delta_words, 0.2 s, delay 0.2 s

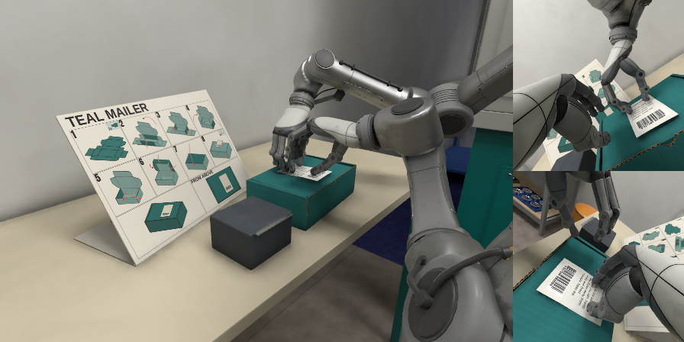R 93 276 771, 4 100 -5, -62 -1 -78, 31, tips 15 26 134, 25 74 135, 6 74 135, -11 75 131. L 108 232 667, -44 83 34, 65 56 -52, 36, tips 14 -25 134, 25 -77 135, 7 -77 135, -12 -77 131. Base. Camera 372, 0 36 93, 100 1 0

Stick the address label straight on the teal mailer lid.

R right 29 up 8 near 24 tipaway 0 open 3t500500501i500500500m501506502 L left 82 up 26 near 32 tipaway 0 open 4t500502500i500499500m500499500r500499500 B500500500
